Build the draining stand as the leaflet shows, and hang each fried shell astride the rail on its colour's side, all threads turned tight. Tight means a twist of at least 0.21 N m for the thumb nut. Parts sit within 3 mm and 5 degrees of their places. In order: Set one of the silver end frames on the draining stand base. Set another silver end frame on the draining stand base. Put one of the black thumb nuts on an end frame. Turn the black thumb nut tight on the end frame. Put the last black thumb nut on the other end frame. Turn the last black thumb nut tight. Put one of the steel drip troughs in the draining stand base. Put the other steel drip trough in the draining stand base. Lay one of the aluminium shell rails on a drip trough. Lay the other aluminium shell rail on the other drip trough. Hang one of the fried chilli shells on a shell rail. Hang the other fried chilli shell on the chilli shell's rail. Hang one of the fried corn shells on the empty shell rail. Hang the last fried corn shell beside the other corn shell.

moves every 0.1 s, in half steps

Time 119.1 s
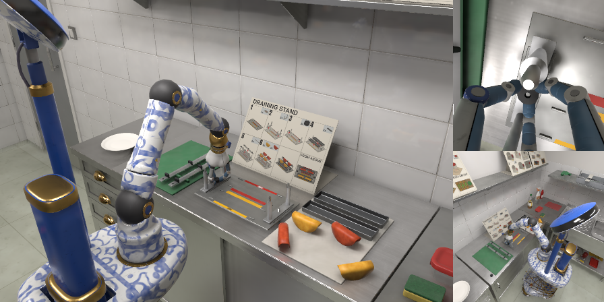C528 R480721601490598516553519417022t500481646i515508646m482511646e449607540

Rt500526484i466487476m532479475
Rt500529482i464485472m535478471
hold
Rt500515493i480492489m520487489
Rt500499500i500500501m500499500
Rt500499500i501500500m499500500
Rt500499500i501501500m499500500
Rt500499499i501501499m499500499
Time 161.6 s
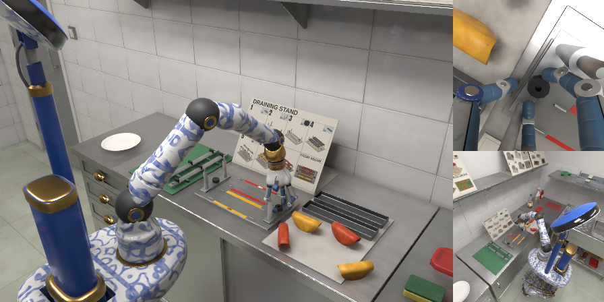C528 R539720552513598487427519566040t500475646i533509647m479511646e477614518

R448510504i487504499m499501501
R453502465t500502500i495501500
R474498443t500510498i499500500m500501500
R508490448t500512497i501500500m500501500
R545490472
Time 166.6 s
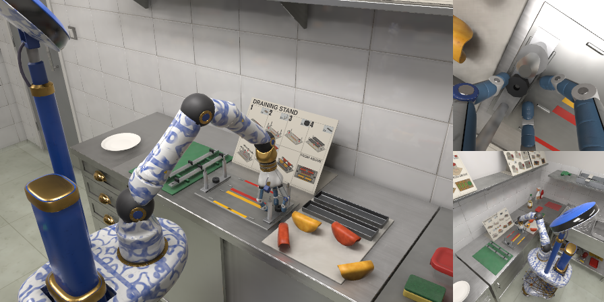C528 R534721552514598487427519566043t500463649i524512646m477512646e473610518

R510490446t500512497
R545490472
R560494499t500501500
R549500529t500498500m502491499
R520506549m504491498
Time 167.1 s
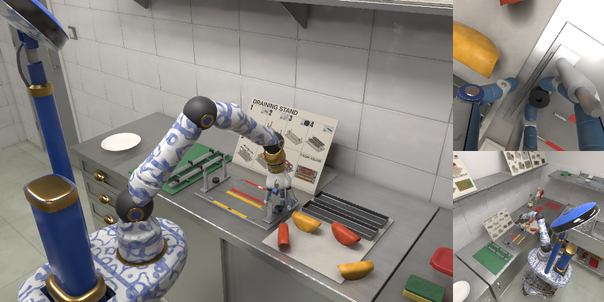C528 R540719546513598487427518566038t500475646i523514646m476518647e477613516

R480508553t500499501i498500500m501496500
R456512539i491503499
R449508503i488502498m499499500
R453502465i496501499
R475496444t500509497m499501500
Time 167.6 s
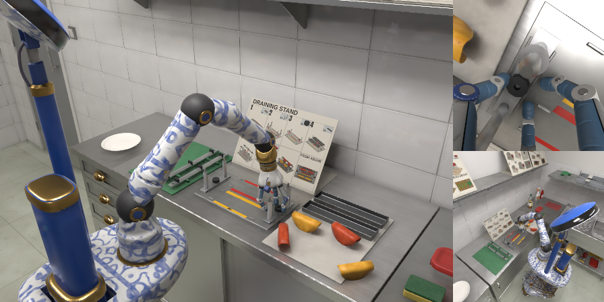C528 R533721551514598487427519566042t500465649i522513646m478512646e473610519

R511492448t500512496i501500500
R547490471t500505498
R555492495t500500501e532522492
R529500515t500498501m500488499
R491508524m503488498
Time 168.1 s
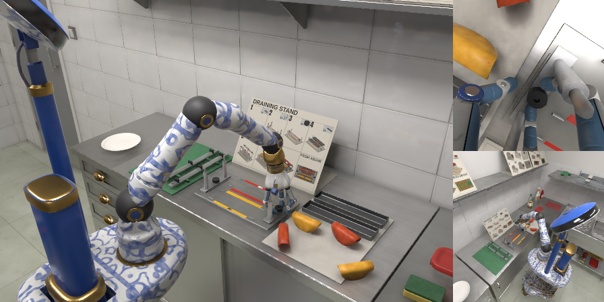C528 R539720546513598487427518566038t500474647i523514646m475516647e476612515

R478504521m502496499
R490500510m501500500
hold
hold
R475504503
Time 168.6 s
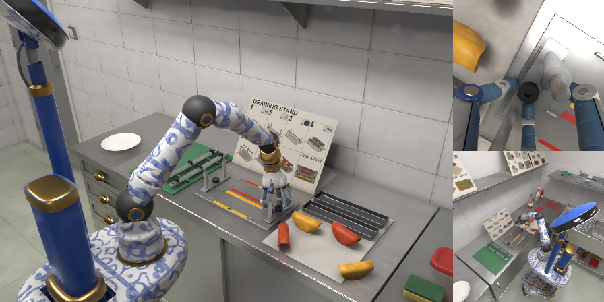C528 R537720549513598487427519566037t500474647i523513646m477513646e475612517

R456506501
R478500480
R514492463
R547490473
R558492498
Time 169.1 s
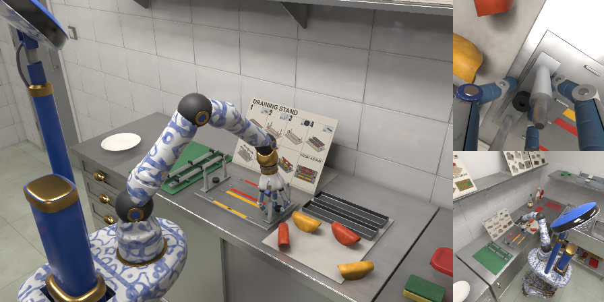C528 R534720545513598487427518566041t500473647i523513646m477522647e474610514

R547500528m501487499
R521506550m503487498
R482508552m501496499
R458512540i491503500
R448508504i488503499m499501500
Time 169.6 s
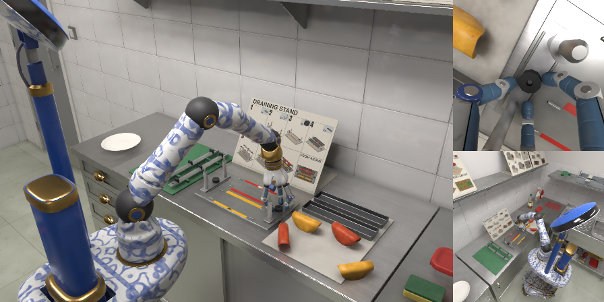C528 R537721554513598487427519566039t500472647i526513647m478511646e476613519

R453502465i495501500m499502501
R475496444t500509498i499500500
R511490448t500512497i501500500m500501500
R547490471t500505499
R558494498t500501500i501500500
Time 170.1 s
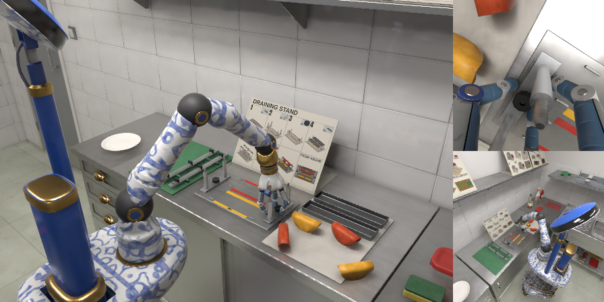C528 R534720545514598487427519566040t500475646i522514647m476522647e474610515

R547500528t500498501m501488499
R520506549m504488498
R483508550m502496499
R458510536i491503499m498498500
R450508501i488503498m499501501
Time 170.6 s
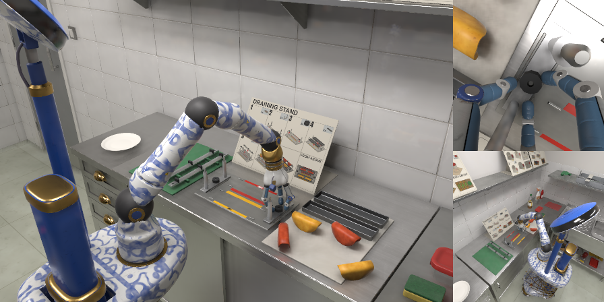C528 R538721553513598487427519566039t500474647i530510647m478512646e476613519

R458502469i494501499
R479496453t500508498i499500500
R511490455t500509497i501500500m500501500
R538492474
R551494497t500500499
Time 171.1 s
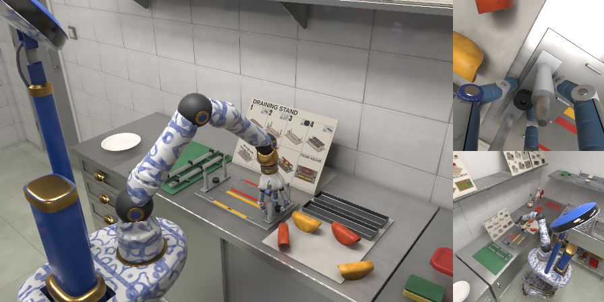C528 R535720546513598488427518566040t500475646i522513646m477523647e474610515

R541500525t500499501m502492499
R519504543m503490498
R484508546t500499501m500496499
R460510534i494501499m499498500
R452508505i490504500
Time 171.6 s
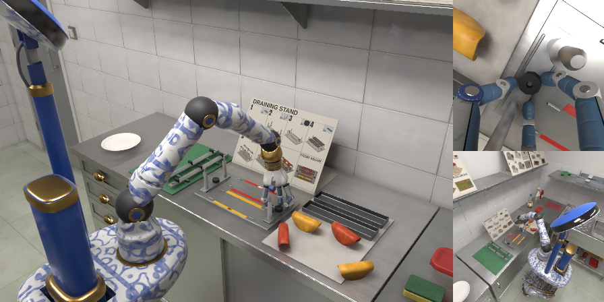C528 R537721553513598487427519566039t500472647i526511647m478513646e476613519

R460502470i496502500
R479498450t500508498
R508490452t500510497i500501500
R540490476
R552494499t500501500
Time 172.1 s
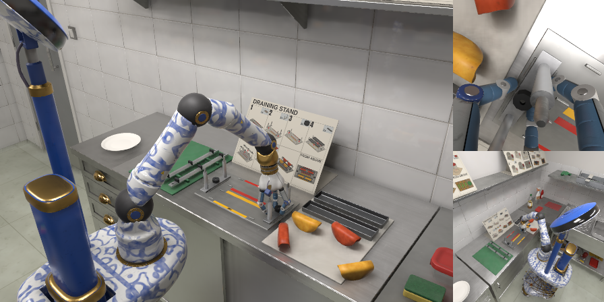C528 R535720546513598487427518566039t500475646i523513647m478523647e474610515

R543498527t500499501m501492500
R522504543m500487500
R484508546t500499500m500494499
R461510533i493500499m499497500
R455508502i491500498m499500500
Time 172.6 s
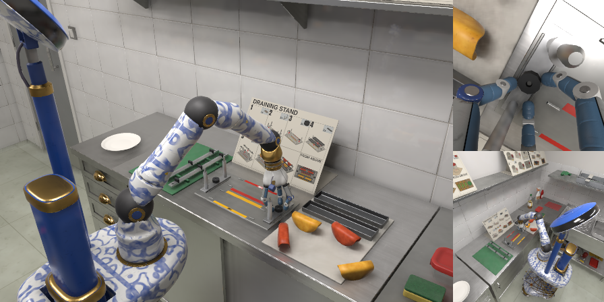C528 R537721553513598487427519566039t500472647i526512647m478512647e476613519

R462502474i496501499
R488498467
R519494482500496500500t500510498
R527496496500474500500t500508498i500501501
R511502499500452500500t500502500
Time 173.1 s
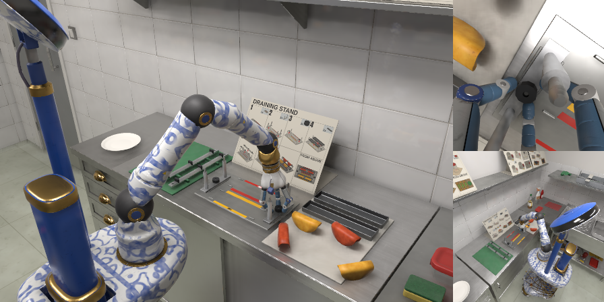C528 R536721549515598488422519560035t500475646i522513646m478513647e475611516

R501500496500458500500t500499500
R498502499500478500500i501500500
R500502500500492500500i502500500
Rt500499500
Ri503500501
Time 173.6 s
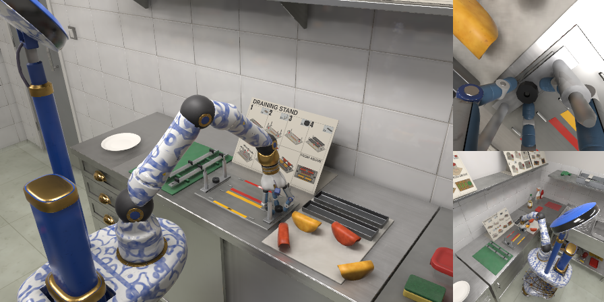C528 R536721549517598491412519543036t500473646i522513646m478513647e475610514

hold
Rt500503500i500499501m502498500
Rt500505500i497498501m504497500
Ri496498500m504497500
Rt500505500i496498500m505498500
Rt500499500i495498500m500500499
Rt500499500i496498500
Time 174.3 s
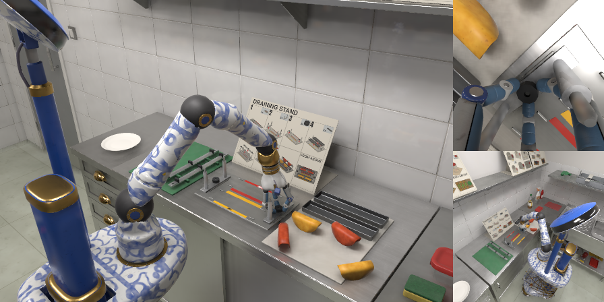C528 R537721549517598492412519543028t500478647i518510647m481511647e475610514

Ri496497500
Rt500508497i493496496m509495496
Rt500520491i479488486m524486487
Rt500528485i469482475m534481477
Rm532482478
Ri470483477
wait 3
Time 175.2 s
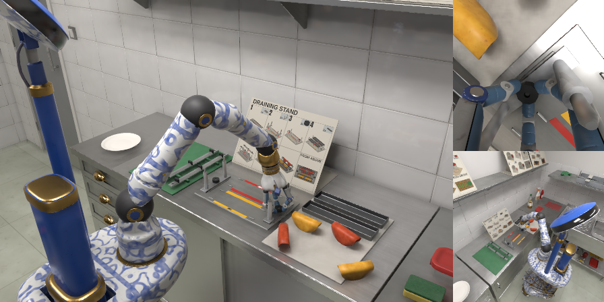C528 R537721549516598492412519543023t500480646i515509646m482510645e475610514

hold
hold
R500498500500510500500
R500498500500518500500
R500500500500522500500t500527484i468482475m533482476
R500500500500522500500t500529482i465481471m535480473
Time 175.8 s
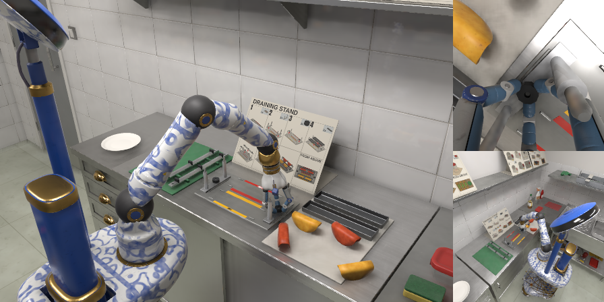C528 R537721549515598490418518553022t500480646i516507646m483511645e475611515

R500498500500524500500
R500498500500522500500i464483471
R500498500498522499500m533478473
R500498500498522499500
R499498502500522500500t500526485i465487474m529477476
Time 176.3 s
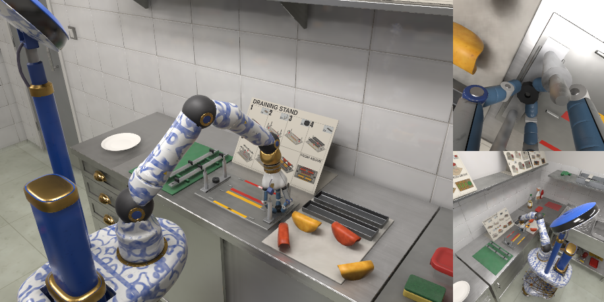C528 R537721549513598487430519569022t500481645i517505645m486513645e475612518

R498498499500522500500t501520489i470492481m522479484
R498498499500522500500t501521489i468493481m522478484
R500498500498524499500t501524487i465491477m525475480
R500498500498524499500t501527484i462490472m527473476
R499498502500522500500t501528483i460490470m528471474
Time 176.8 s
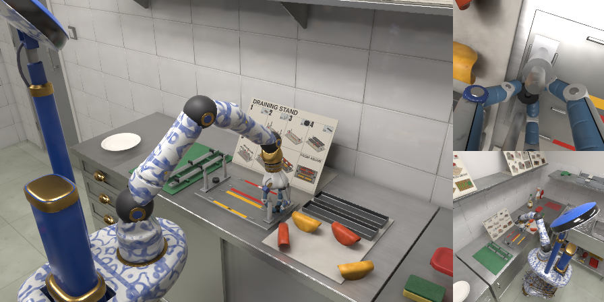C528 R537721549510598484446519582021t500481645i518503645m488515644e476613520

R498498499500514500500t501527483i459492470m526470474
Rt501527483
Rt501527483i458494470m525468474
Rt501527483
Rt501521488i465493477m523475480
Rt500507497i488497495m508491496
Rt500499500i501500500m500500501
Rt500499500i501501500m499500500
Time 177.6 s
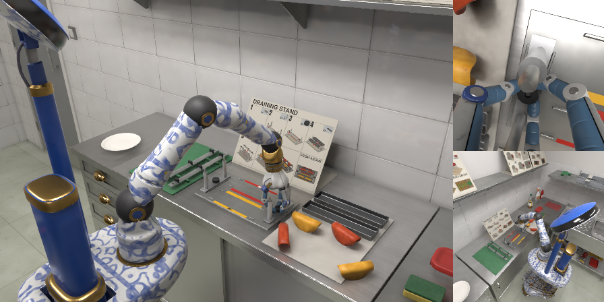C528 R537721549510598484449519584023t500481645i518502646m488516645e476613520

Rt500499500m498500500
R500500500t500499499i501502499m498500499
Rt500497500i502502500m497500500
Rt500497500i502502500m497500500
Rt500499500m498500500
Ri502503500
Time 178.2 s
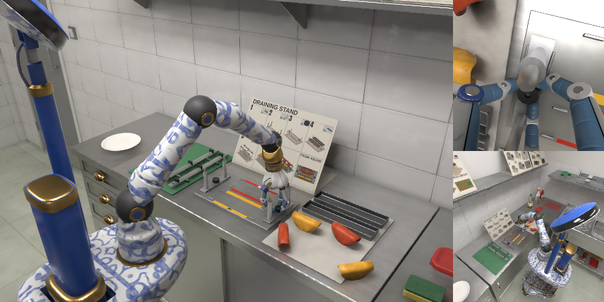C528 R537721549510598484449519584031t500476645i522505645m483517645e476613520

R500500500500498500500
R500500500500490500500t500499501i502505501m497498501
R498500499500480500500i501504501
R498500499502464501500m496498502
R498500499502452501500m497498501
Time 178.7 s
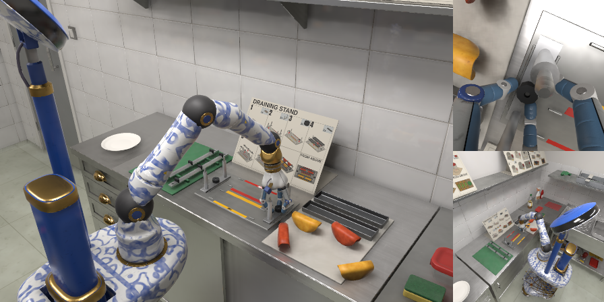C528 R537721549512598486434518573033t500475646i522510646m480514646e475612519

R500500497500446500500m498499501
R500500497498446499500
R498500499498458499500m499501501
R500500500501472498500i502501501
R500500500500486500500m501501500
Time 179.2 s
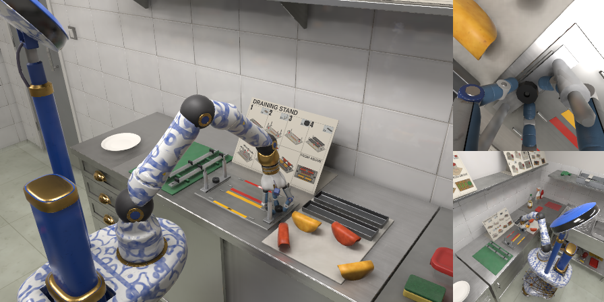C528 R537721549517598492412519543034t500475646i522511646m478514647e474610514

R500500500500496500500i502501500
hold
Ri503500500m501500499
Rt500502500i499501501m501496500
Rt500504500i497500501m503496500
Rt500504500i496500500
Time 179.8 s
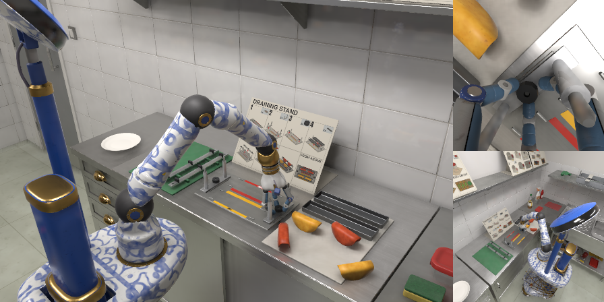C528 R536721549517598492412519543031t500477647i521511646m480512647e474610514

Rt500499500i496499500m504497500
Rt500499500i496498500m499500500
Ri496498501
Ri496498500
Ri496498500
Rt500512495i487492492m515491493
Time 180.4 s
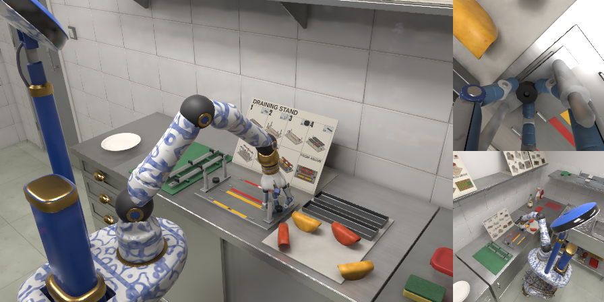C528 R536721549517598492412519543027t500477647i516509647m480512647e474610514

Rt500522490i475486483m527484484
Rt500525486i471483477m530482479
Rt500521489i474485482m525484483
Rt500524487i472484479m527482481
Rt500526485i469482475m530480477
Rt500529482i466481471m532479473
hold
Rm532478474
Rt500528483
hold
R500498500500510500500
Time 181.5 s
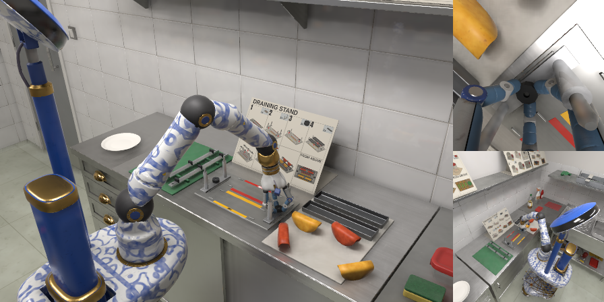C528 R536721549516598492412518543022t500479646i515508645m484511645e475610514

R500498500500518500500
R500498500498522499500
R501498498498522499500
R501498498500518500500m529476475
R500498500501512498500
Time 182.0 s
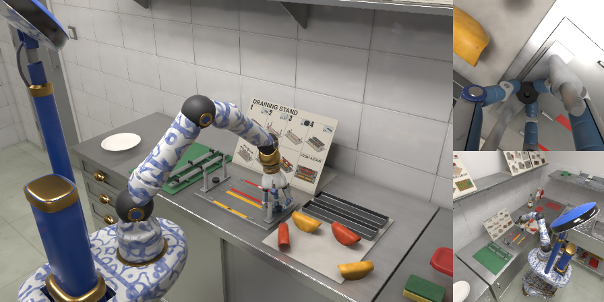C528 R537721549514598489420518557022t500479646i516506645m486514645e475611516

R500498500501510498500
R500498500500510500500i464484471m528473475
R500498500498508499500
R500498500498508499500
R500498500500514500500t501529483m527471475
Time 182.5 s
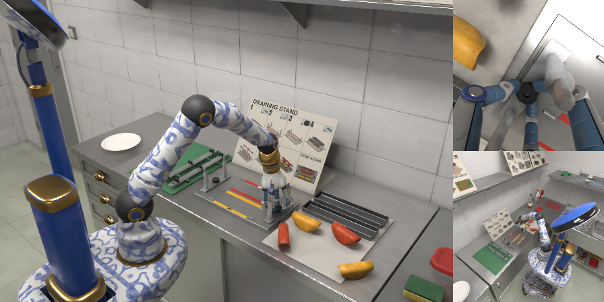C528 R536721549514598488425519563022t500479646i516505645m486514645e475611517

R500498500500520500500
R501498498500518500500t501529483i463487472
R501498498498512499500t501529483m526470475
R501498498498508499500
R500498500500508500500t501528483i462489471m526470474
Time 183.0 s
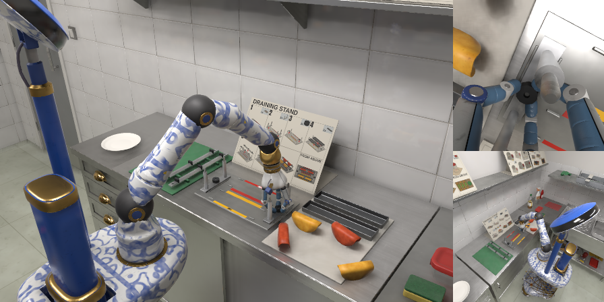C528 R536721549513598486432519571022t500480645i516504645m486513645e475612518

R500498500500508500500
R501498498500510500500
R500498500498514499500t501528483i461491471m526469474
R502498501497520500500
R503498500499518502500t501528483i461492471m525468474
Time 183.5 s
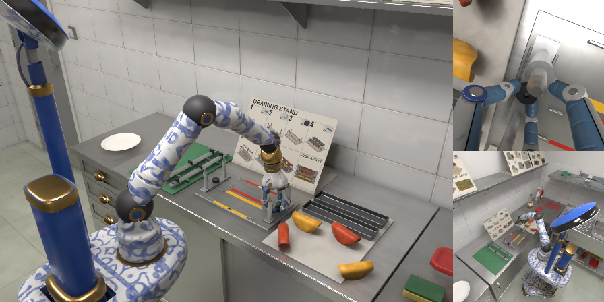C528 R536721549511598485442519579021t500480645i516503645m486514644e475612519

R501498498500512500500t501528483i460493471m524467474
R501498498498510499500t501528483i460494471
R500500500500500500500t502528483m523465474
Rt502528483i459495471
Rt502528483
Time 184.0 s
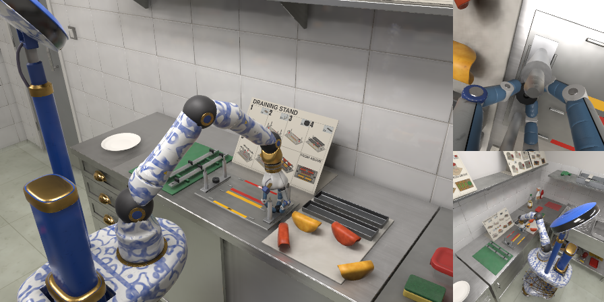C528 R536721549510598485443518580021t500480645i516503645m486513644e476613519

Rt502528483i459496471m523464474
Rt502528483
Rt501523487i464496477m524471477
Rt501509496i487496494m510489494
Rt500499500i500501500m500500501
Rt500499500i500501500m499500500
Rt500499500i500502500m498499500
Rt500498500i500502499m497499500
Rt500497499i501502499m496500500
Ri501502499
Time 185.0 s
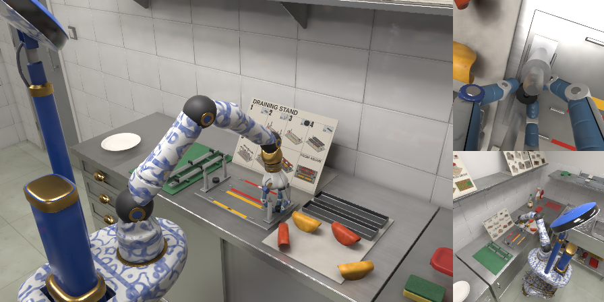C528 R536721549510598485443518580027t500477646i519504645m485516645e476613520

Rt500501500m496500501
hold
Rm497500501
Rm497500501
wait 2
R500488500
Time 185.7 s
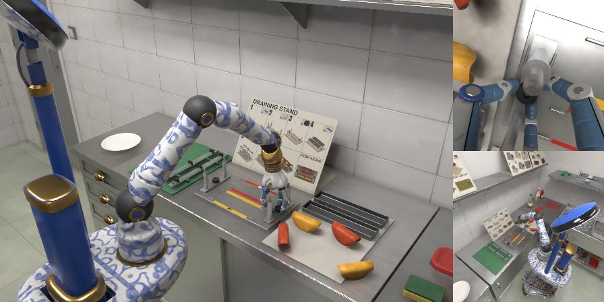C528 R536721549510598485443518580029t500477645i520505645m482515645e476613520

R500472500
R500448500t500499500i502502501
R500430500t500498501i503505502m499499501
R500414500t500497501i503506502m498498501
R500406500i502505501m498498501
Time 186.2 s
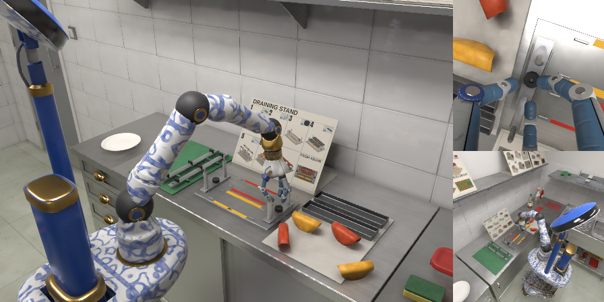C528 R536709549510598485444518580033t500476646i522509646m480515646e470608517

R500410500i501503500m498499500
R500422500i500502500
R500444500m499500500
R500464500
R500482500
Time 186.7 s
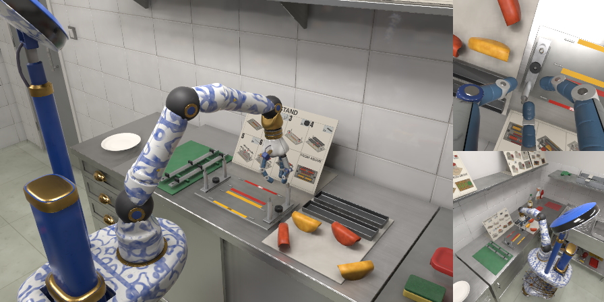C528 R536689549510598485444518581036t500474646i523513647m477513646e465604515

hold
hold
hold
B501496500
B505486500
B509475500
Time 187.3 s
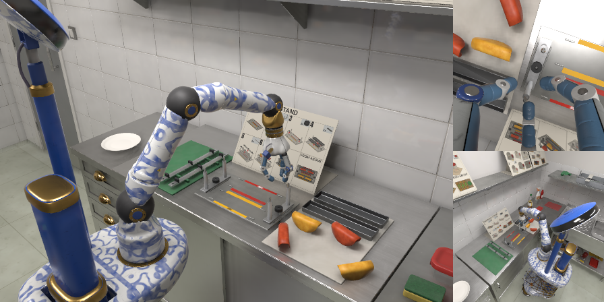C528 R537688549510598485444518580036t500474646i523513647m477513646e467604514

B510473500
B506482500
hold
hold
hold
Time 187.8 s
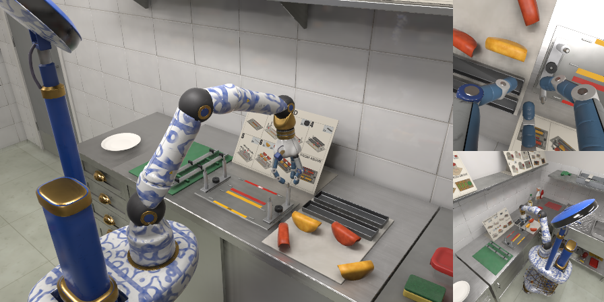C528 R546688545510598485444518581036t500474646i523513647m477513646e475604511

hold
hold
hold
hold
R501500498
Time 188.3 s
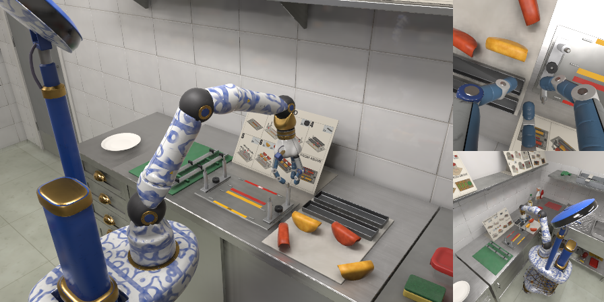C528 R546688545510598485444518581036t500474646i523513647m477513646e475604511

R511506496503508497500t500505500i496498500m504497500
R523514490507518495500m508495500
R538522482512530492500t500505500i496498500m504498500
R546528478517540488500t500505500i496497500m504498500
R550530476523550488500i496497500m503498500
